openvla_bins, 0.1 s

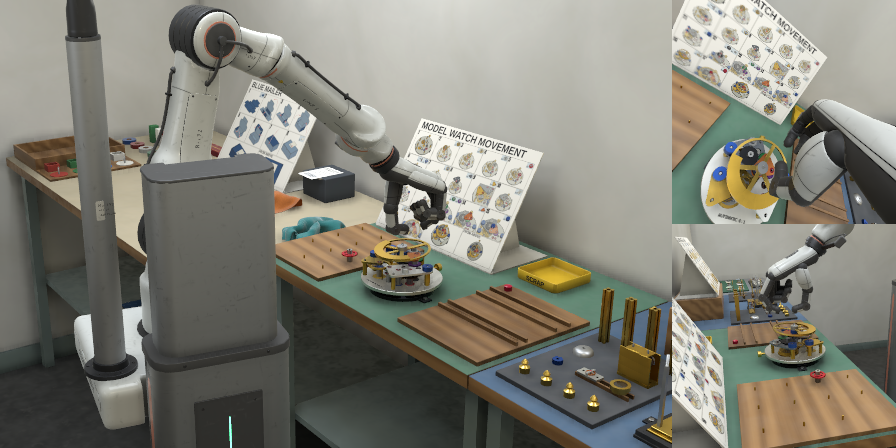R 172 19 2144, 6 94 35, 88 -22 43, 15, tips 24 41 155, 24 93 157, 9 62 105, -14 57 94, -30 55 84. Base. Camera 872, 0 -94 -34

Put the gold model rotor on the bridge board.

122 127 129 131 119 122 29 128 128 128 128 128 128 128 128 128 128 128 128 128 128 128 128 128 128
